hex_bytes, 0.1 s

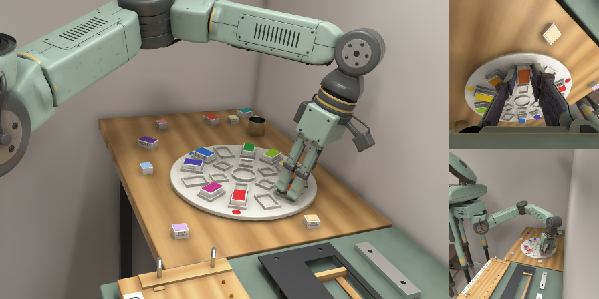R 156 398 727, -26 97 2, -58 -14 -80, 28. Camera 438, 4 43 90, 100 -8 0

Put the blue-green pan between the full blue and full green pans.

7EB8047BD800800800AE5
